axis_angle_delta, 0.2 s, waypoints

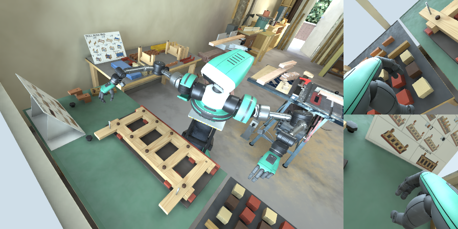R 375 -668 91, -1 -1 -100, 84 -54 0, 31, tips 15 23 124, 24 69 125, 7 69 125, -10 41 66, -22 39 60. L 464 338 170, 1 1 -100, -96 28 -1, 67, tips 15 -6 124, 24 -88 125, 6 -88 125, -10 -40 66, -22 -39 60. Base. Camera 1078 53 849, -72 -24 -65, -44 89 16

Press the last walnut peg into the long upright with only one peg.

right position: -2.0 -5.3 -0.1; rotation: -0.03 -0.02 -1.00 7.2; thumb: 0.1 0.0 0.0; ring: 0.0 0.0 0.0; little: 0.0 0.0 0.0
left position: 0.0 0.0 0.0; gripper: 6.7; thumb: 0.0 0.0 0.0; index: 0.0 0.0 0.0; middle: 0.0 0.0 0.0; little: 0.0 0.0 0.0
base: 0.0 0.0 0.0
